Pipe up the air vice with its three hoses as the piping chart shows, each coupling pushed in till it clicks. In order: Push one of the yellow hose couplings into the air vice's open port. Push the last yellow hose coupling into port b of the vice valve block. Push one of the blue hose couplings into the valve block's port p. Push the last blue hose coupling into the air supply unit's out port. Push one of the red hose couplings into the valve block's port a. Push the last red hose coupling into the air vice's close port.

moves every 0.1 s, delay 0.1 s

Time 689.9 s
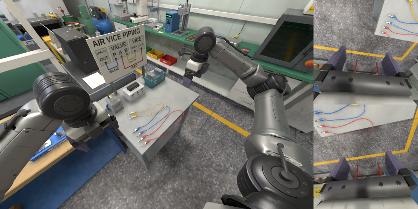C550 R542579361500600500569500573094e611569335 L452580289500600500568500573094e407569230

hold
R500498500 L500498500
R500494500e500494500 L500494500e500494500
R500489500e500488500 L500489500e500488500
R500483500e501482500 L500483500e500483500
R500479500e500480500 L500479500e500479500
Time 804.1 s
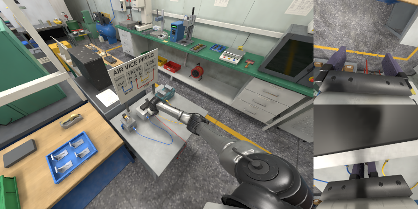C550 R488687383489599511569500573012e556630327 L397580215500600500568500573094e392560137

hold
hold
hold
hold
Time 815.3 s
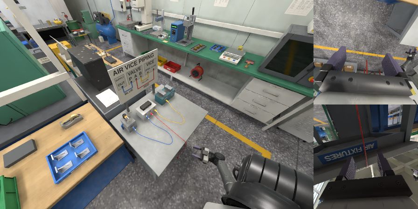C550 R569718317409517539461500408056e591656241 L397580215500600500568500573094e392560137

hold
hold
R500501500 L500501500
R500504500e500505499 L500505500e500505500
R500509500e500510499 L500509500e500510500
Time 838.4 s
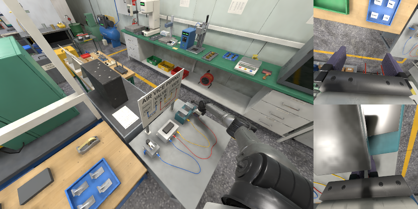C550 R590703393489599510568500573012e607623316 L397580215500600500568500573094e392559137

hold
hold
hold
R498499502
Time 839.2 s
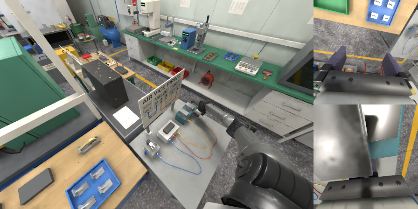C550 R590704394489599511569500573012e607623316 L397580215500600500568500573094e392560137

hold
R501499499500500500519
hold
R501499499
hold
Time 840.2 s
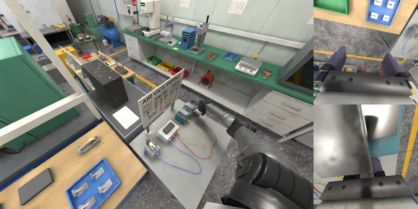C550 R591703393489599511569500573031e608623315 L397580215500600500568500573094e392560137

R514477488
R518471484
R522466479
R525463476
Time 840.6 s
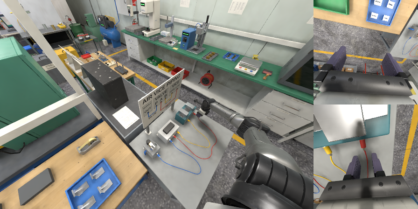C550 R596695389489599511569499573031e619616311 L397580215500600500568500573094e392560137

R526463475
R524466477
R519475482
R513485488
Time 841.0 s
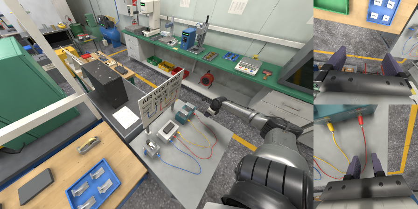C550 R605680379489599511568499573031e634604302 L397580215500600500568500573094e392560137

R506493495
hold
hold
hold
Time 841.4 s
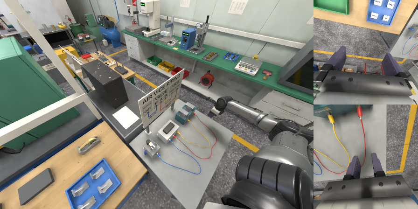C550 R609676376489599511569500573031e637602298 L397580215500600500568500573094e392560137

hold
hold
R501500499
hold
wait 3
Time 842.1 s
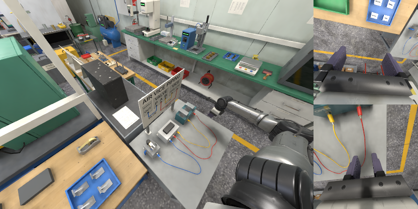C550 R609676376489599511569500573031e637602298 L397580215500600500568500573094e392560137

hold
hold
hold
hold
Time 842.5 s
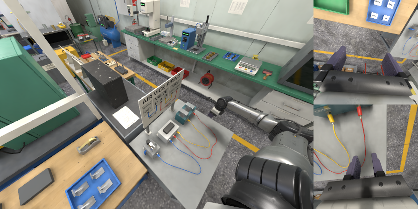C550 R609676376489599511569500573031e637602298 L397580215500600500568500573094e392560137

hold
hold
hold
hold
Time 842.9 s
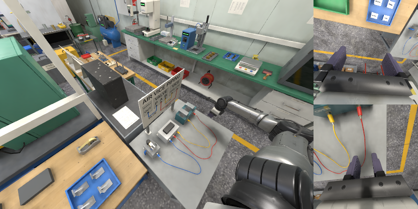C550 R609676376489599511569500573031e637602298 L397580215500600500568500573094e392560137

done
